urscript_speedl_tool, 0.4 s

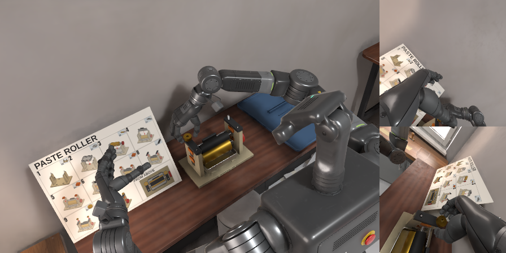R -102 835 820, 1 100 0, -94 0 -35, 35, tips 15 22 125, 21 72 125, 4 72 125, -13 72 122, -28 74 110. L -234 641 568, 52 -6 85, 86 3 -52, 96, tips 15 12 123, 21 -106 124, 4 -106 125, -13 -107 122, -28 -104 102. Base. Camera 1002, -8 69 72, 99 11 0

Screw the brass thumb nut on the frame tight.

speedl(in_tool([0.000, -0.002, 0.002, 0.02, 0.00, -1.55]), a=5) # right
rq_move(175) # right
set_thumb([0.000, 0.010, 0.002]) # right
set_index([0.000, -0.005, 0.000]) # right
set_middle([0.000, -0.008, 0.000]) # right
set_ring([0.000, -0.010, 0.000]) # right
set_little([0.000, -0.005, 0.000]) # right
speedl(in_tool([0.000, 0.000, 0.000, 0.00, 0.00, 0.00]), a=5) # left
rq_move(0) # left
set_thumb([0.000, 0.000, 0.000]) # left
set_index([0.000, 0.000, 0.000]) # left
set_middle([0.000, 0.000, 0.000]) # left
set_ring([0.000, 0.000, 0.000]) # left
set_little([0.000, 0.000, 0.000]) # left
set_base([0.000, 0.000, 0.000])
